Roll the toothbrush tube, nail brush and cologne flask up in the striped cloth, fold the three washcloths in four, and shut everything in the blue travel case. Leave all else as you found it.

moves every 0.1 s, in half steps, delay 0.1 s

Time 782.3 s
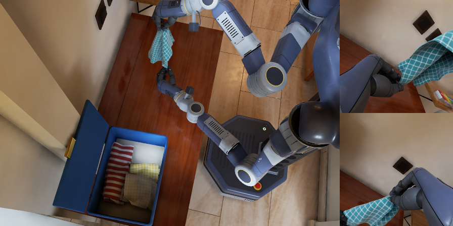C568 R490719420477597505405476522000t514542624i522552626m505553626r488547622l473549609e572699356 L495776410499514599600500501000t515463626i522448626m504450627r487452622l472450609e574769302

Lt504464484i498516493m501511494
Lt505463482i498519491m501511494
Li499520491
hold
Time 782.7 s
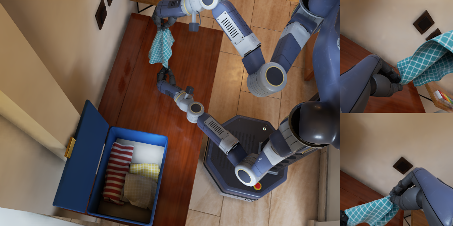C568 R490719420477597505405476522000t514542624i522552626m505553626r488547622l473549609e572699356 L495776410499514599600500501000t513461626i520448626m505451626r488453622l472451609e574769302

hold
hold
hold
hold
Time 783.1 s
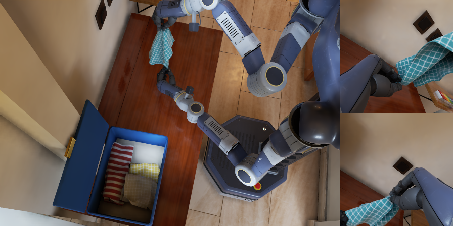C568 R490719420477597506405476522000t514542624i522552626m505553626r488547622l473549609e572699356 L495776410499514599600500501000t512460625i521449626m504451626r488453622l472451609e574769302

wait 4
L502496501e495498498
Le503502503
Le515508516
Le521508521
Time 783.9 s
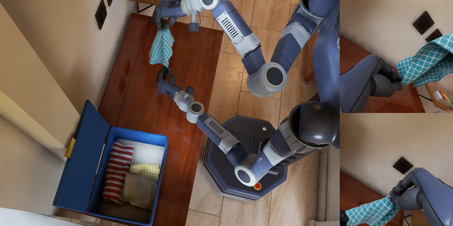C568 R490719420477597506405476522000t514542624i522552626m505553626r488547622l473549609e572699356 L495775410499514599600500501000t512460625i521449626m504451626r488453622l472451609e574769302

Le521506521
R504500502499500502500 L503498499e520506520
R510506502495498502500 L507496485493500501500e525506513
R516510503492498503500 L507492470485500504500
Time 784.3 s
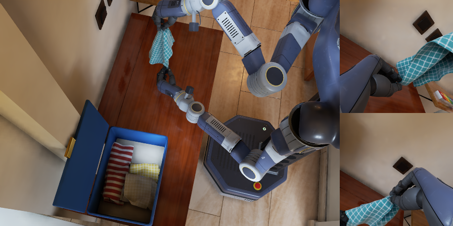C568 R490719420476597505406476522000t514542624i522552626m505553626r488547622l473549609e572699356 L495776410499514599600500501000t512460625i521449626m504451626r488453622l472451609e579771307

R518512504489498504500 L506492463482500505500
R520516505489498504500e498492499 L508494464480500504500
R519514506489498504500 L507494466480500504500
R520514505489498504500 L507494466480502504500
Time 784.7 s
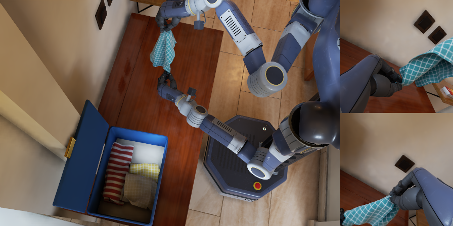C568 R494722420474596498406475522000t514542624i522552626m505553626r488547622l473549609e572698356 L496775402498527596600503501000t512460625i521449626m504451626r488453622l472451609e587772309

R520516505490498502500 L509492467480502504500
R520514505490498502500 L508490468482502505500
R520514505489498504500 L507488470482502505500
R520514505489498504500 L507488470480500504500
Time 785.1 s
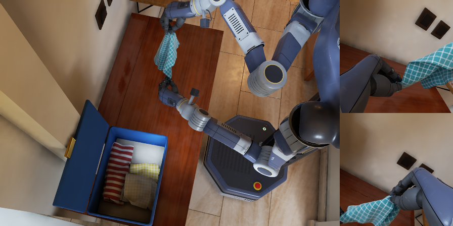C568 R497726421472595490406474523000t514542624i522552626m505553626r488547622l473549609e571697356 L497774395498540592600506499000t512459625i521449626m504451626r488453622l472451609e592772311

R520516505489498504500 L509488471480500504500
R520514505489498504500 L508486473482502505500
R519514506489498504500 L510484474482502505500
R517514506489498504500e487494509 L509482475482500505500
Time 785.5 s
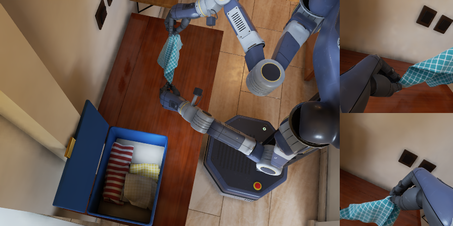C568 R501729421469593482407473523000t514542624i521552626m505553626r488547622l473549609e570697357 L499772388497553585600510498000t512459625i521449626m504451626r488453622l472451609e594772312

R520516505490498502500e487494509 L508482477482500505500
R520516505490498502500e487498509 L510482478480502504500
R520514505489498504500e484502510 L509480480480502504500
R518514504489498504500e484502510 L509478480483502503500
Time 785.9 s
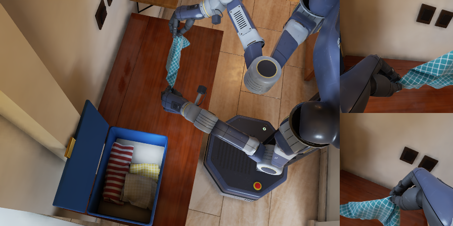C568 R505733422467591474407473524000t514542625i521551626m505553626r488547622l473549609e567697359 L500769382495564577599513496000t512459625i521449626m504452626r488453622l472451609e594772312

R520516505489498504500e486496511 L510478483483502503500
R520514505489498504500e485496513 L508478482480500504500
R520514505489498504500 L511478485480500504500
R519516506489498504500 L510476487482502505500
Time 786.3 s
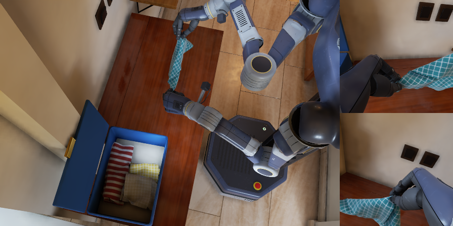C568 R509736423464587466407472525000t514542625i521551626m505553626r488547622l473549609e564696362 L502764377493574567599515493000t513459625i521449626m504452626r488453622l472451609e590772310

R518516504489498504500 L509474489482502505500
R518514504490498502500 L509474489480500504500
R520514505490498502500 L511474490480500504500
R520516505489498504500 L512474492480502504500
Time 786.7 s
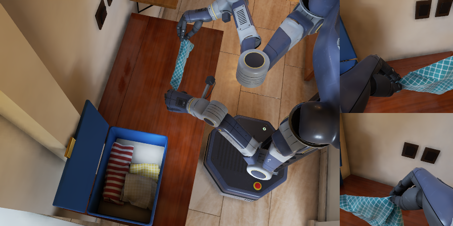C568 R512740423463583459408471526000t514542625i521551626m505553626r488547622l473549609e561698366 L503759374491583556598517491000t513459625i521449626m504452626r488453622l472451609e584772307

R520516505489498504500 L511474494481502502500
R520514505489498504500 L511472494483502503500
R518514504489498504500 L512472497482502505500
R518516504489498504500 L512472497480500504500
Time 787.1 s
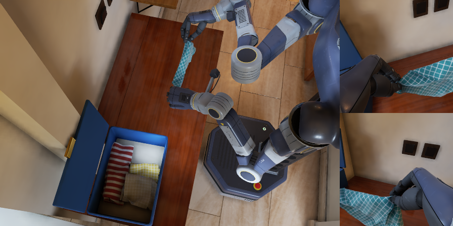C568 R516743424461579452408471527000t514542625i521551626m505553626r488547622l473549609e557699370 L505754371489589544597519487000t513459625i521449626m504452626r488453622l472451609e574769305

R520516505489498504500 L512472497480500504500
R519514506489498504500 L511472496483502503500
R512508503e488502521 L508480497490502502500
Le483490494
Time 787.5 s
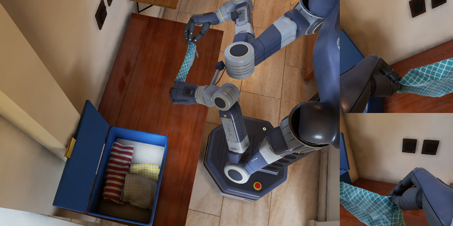C568 R520746424459573446409470528000t514542625i521551626m505553626r488547622l473549609e553702376 L507748370486594531597520484000t513459625i521449626m504452626r488453622l472451609e561765304

hold
hold
hold
hold
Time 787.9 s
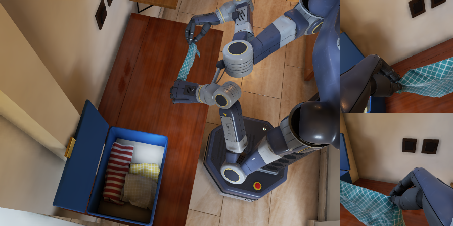C568 R520747424459573445409470528000t514542625i521551626m505553626r488547622l473549609e553702376 L508747370486594530597520483000t513459625i521449626m504452626r488453622l472451609e559764303

L502500501
L500502500
hold
hold
